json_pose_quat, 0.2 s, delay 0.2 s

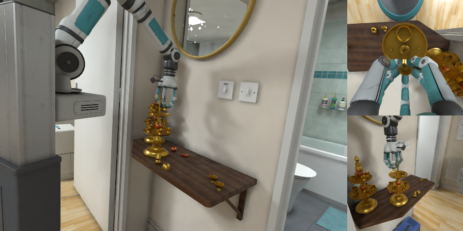R 525 -158 264, -5 2 -100, 98 21 -5, 27, tips 0 -22 147, 21 -7 147, 13 18 147, -12 17 147, -19 -7 146. Base. Camera -397 -694 384, 87 46 -16, 48 -87 9
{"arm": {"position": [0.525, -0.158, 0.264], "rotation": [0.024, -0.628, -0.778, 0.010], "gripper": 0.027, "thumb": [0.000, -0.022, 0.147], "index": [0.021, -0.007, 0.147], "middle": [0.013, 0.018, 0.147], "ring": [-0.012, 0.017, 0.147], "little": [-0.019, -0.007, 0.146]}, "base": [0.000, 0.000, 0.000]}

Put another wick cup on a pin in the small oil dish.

{"arm": {"position": [0.525, -0.158, 0.245], "gripper": 0.013, "thumb": [0.000, -0.012, 0.142], "index": [0.008, -0.002, 0.140], "middle": [0.007, 0.006, 0.141], "ring": [-0.006, 0.006, 0.140], "little": [-0.008, -0.003, 0.141]}}
